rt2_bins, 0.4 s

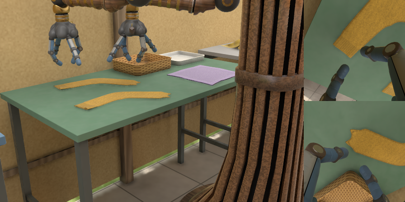R 568 111 122, 0 0 -100, 100 8 0, 40, tips 0 -30 178, 146 0 158, 0 29 178, -146 0 158. L 744 363 122, 0 0 -100, -14 -99 0, 40, tips 0 30 179, 146 0 158, 0 -30 179, -146 0 158. Base. Camera -675 1120 459, 70 -63 -33, -67 -74 -2

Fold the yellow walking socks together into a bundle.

0 129 130 116 128 128 128 203 128 128 128 128 128 128 128 128 128 128 128 128 128 131 116 128 128 128 202 128 128 128 128 128 128 128 128 128 128 128 128 128 128 128
